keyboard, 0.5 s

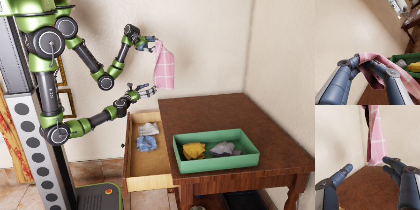R -70 502 1278, 86 -20 48, 49 0 -87, 69, tips 0 -44 145, 12 43 147, -12 43 146. L -9 267 1303, 82 0 -58, -37 76 -53, 0, tips 0 1 142, 12 -2 146, -12 -5 149. Base. Camera 1542, -2 43 90, 100 5 0

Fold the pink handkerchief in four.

R> d3 r3 e1 x1 thumb 0 1 0 index 0 -1 0 middle 0 -1 0
